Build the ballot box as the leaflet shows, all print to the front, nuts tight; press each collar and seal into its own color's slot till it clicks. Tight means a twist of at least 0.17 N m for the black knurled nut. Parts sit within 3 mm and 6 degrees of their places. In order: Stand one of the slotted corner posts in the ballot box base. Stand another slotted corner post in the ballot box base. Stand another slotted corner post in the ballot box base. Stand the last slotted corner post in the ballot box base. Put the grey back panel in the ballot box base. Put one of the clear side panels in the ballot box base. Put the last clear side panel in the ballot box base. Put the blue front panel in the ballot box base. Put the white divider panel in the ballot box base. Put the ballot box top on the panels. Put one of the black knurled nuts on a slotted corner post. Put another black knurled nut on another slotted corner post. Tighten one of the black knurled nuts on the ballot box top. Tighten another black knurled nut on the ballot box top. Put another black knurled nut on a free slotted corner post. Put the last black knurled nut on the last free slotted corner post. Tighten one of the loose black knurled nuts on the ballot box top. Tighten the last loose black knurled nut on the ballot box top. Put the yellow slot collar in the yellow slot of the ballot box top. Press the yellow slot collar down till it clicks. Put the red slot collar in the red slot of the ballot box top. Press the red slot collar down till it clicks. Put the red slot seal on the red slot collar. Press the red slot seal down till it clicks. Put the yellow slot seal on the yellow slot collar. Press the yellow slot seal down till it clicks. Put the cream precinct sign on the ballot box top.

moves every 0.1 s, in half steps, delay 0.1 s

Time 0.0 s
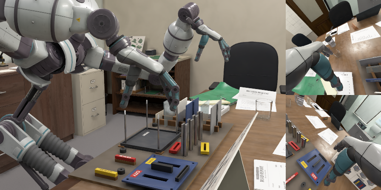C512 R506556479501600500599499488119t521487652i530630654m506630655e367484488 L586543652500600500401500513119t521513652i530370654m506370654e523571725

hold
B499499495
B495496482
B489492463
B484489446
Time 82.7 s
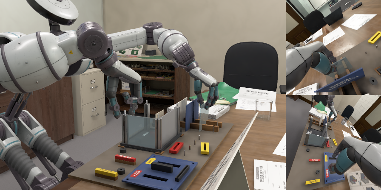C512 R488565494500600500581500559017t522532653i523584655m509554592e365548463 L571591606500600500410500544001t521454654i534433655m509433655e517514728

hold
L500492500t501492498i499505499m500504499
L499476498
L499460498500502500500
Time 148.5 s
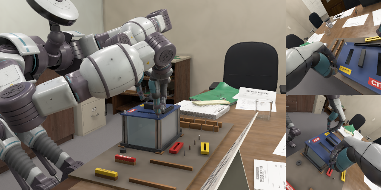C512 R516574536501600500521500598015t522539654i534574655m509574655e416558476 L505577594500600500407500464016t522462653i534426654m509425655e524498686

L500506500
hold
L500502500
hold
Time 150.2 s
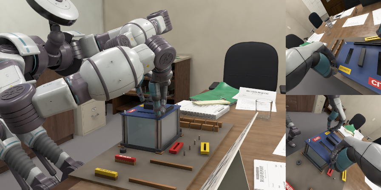C512 R516577536501600500521500598015t522538654i534574655m509574655e415559476 L505578594500600500407500464016t522462653i534426654m509425655e524499686

R500502500
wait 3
R498502501500542500500t501508498i499495498m500497499e462494481 L500500500501542502500t499493498i499504499m500504498e497500544
R496502502500584500500 L499500503501584502500t499492498m500505498
R496500500500602500500t501509498 L498500505500602500500t500491498e488520624
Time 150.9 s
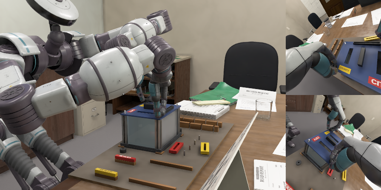C512 R516577536500600500538500593015t521539654i534574655m509574655e409558473 L505579594499600501402499481015t521462653i533427654m509425654e523499694

R496500502501598497500t502510497i498494498m499496498 L500500504497598499500
R498500501501594497500t504511498m499495498 L499500503498596501500e477532630
R498500501501592497500t504511497e468494489 L500500504496594502500
R499500503499590498500 L502500504496590502500
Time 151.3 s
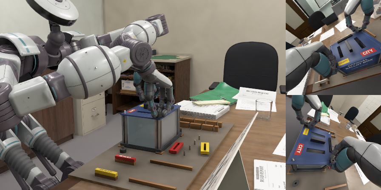C512 R516577536500600500583500555014t520539653i534574654m509574654e400556470 L505578594500600502408499540015t522461653i533427654m509425655e521504711

R499500503499586498500 L502500504496586502500e467524592
R499500503499584498500 L501500502498582501500
R499500503499580498500 L501500502496578502500
R501500502497574499500 L503500501497574504500e487526537
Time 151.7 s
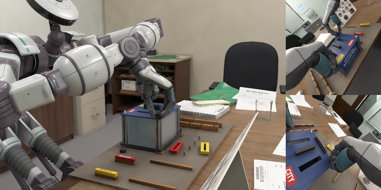C512 R516577536501600501600499491014t521540653i534574654m509574654e402555470 L505578594501600501454499589015t521460653i533426654m509425655e514510731

R501500502498572501500 L503500501497572504500
R501500502498572501500 L503500501498572501500e504536507
R501500502498572501500 L503500501499572503500e514562497
R502500504496572502500e574496533 L503500501499572503500
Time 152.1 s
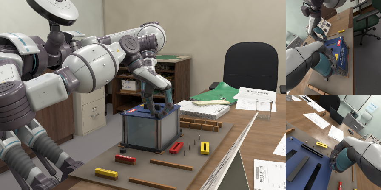C512 R516577536501600501583500444014t521540653i534574654m509574654e413555475 L505578594501600500503500600015t521460653i533426654m509425655e515517733

R501500502496568502500e570484533 L502500499499568503500
R501500502496562502500e560452526 L502500499501562502500
R501500502498556501500e546410517 L502500499501556502500
R503500501498554501500e537378513 L502500499501554502500
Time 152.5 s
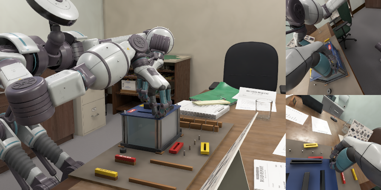C512 R516577537501600501550500413014t521540653i534574654m509574654e424547479 L505578594500600500547500588015t522460653i533426654m509425655e519523728

R500498500498544501500e529390514 L502500499501564502500
R502498499499526503500 L502500499503584501500
R501500497 L501500497503602501500
L501500497503608501500e535518389
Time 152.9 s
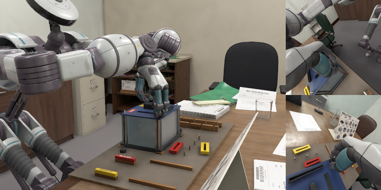C512 R516577537501600500527500404014t521540653i534574654m509574654e428533481 L505578595500600499584501554014t521460653i533426654m509424655e524528714

L499500498503590501500
L499500498503550501500
L499500498504518498500
hold
